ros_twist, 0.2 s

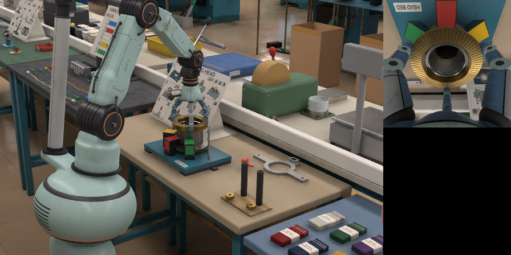R 417 105 147, -1 0 -100, 56 83 -1, 133, tips 0 -76 147, 64 36 148, -64 37 147. Base. Camera -891 -1615 937, 57 74 -35, 79 -61 0

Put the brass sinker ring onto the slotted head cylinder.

twist: {linear: {x: 0.004, y: 0.001, z: -0.022}, angular: {x: 0.00, y: 0.00, z: 0.00}}
gripper: {position: 0.118}
thumb: {thumb_x: 0.000, thumb_y: 0.000, thumb_z: 0.000}
index: {index_x: 0.000, index_y: 0.000, index_z: 0.000}
middle: {middle_x: 0.000, middle_y: 0.000, middle_z: 0.000}
cmd_vel: {linear: {x: 0.000, y: 0.000}, angular: {z: 0.00}}
